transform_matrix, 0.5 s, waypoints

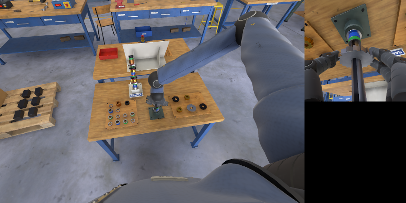R 708 -161 139, 44 -10 -89, 39 92 9, 66, tips 0 -46 176, 15 40 177, -15 45 177. Base. Head -11 52. Camera 132 -20 931, 60 -11 -80, -18 -98 0
matrix: -0.808 0.392 0.440 0.708 0.387 0.916 -0.104 -0.161 -0.443 0.086 -0.892 0.139; gripper: 0.066; thumb: 0.000 -0.046 0.176; index: 0.015 0.040 0.177; middle: -0.015 0.045 0.177
base: 0.000 0.000 0.000
head: -0.185 0.914

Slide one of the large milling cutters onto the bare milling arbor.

matrix: -0.810 0.388 0.439 0.705 0.388 0.917 -0.094 -0.159 -0.439 0.094 -0.893 0.106; gripper: 0.052; thumb: 0.000 -0.028 0.173; index: 0.015 0.033 0.176; middle: -0.015 0.029 0.174
base: 0.000 0.000 -0.001
